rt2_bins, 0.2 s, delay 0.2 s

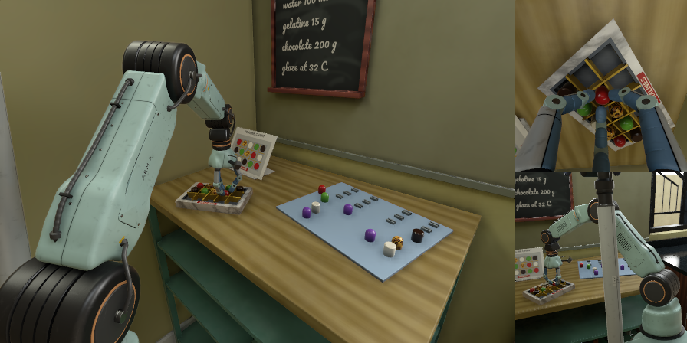R 453 327 50, 0 0 -100, -80 61 0, 24, tips 0 -19 147, 18 11 147, -17 10 147. Base. Camera -34 -344 454, 64 67 -39, 71 -70 -3

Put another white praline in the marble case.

0 129 127 139 128 128 128 184 128 122 128 134 132 128 123 131 128 128 128 128
